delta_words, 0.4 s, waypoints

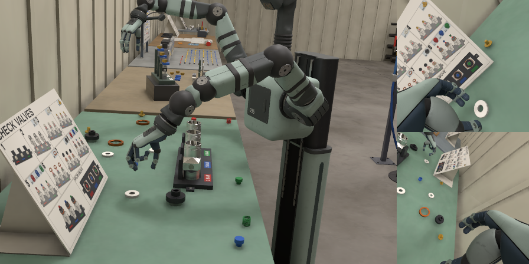R -245 229 1813, 0 100 1, -52 0 -85, 60, tips 13 3 105, 20 76 106, 5 75 106, -8 34 55. L -122 462 1183, 1 100 1, 99 -1 17, 35, tips 13 -16 104, 20 -64 105, 5 -64 105, -8 -34 55. Base. Camera 547, 2 29 96, 100 -5 0

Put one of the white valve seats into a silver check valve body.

R right 1t500500500i500500500m500500500r500500499 L left 31 down 36 near 13 cw 16 tipleft 1 open 11t500506500i500495500m500495500r500500500 B500500500
